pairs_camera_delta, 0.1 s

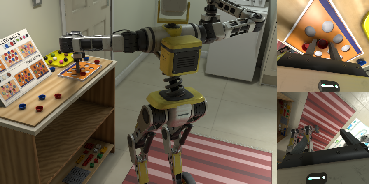R 434 -363 1975, -4 88 48, 92 -15 35, 110. L -368 -140 1931, -4 88 48, -21 -48 85, 42. Base. Camera 851, 4 -88 -48

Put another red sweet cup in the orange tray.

L: position x=+0 y=-2 z=-1 grip=+8 | base forward=+0 left=+0 turn_left=+0.0
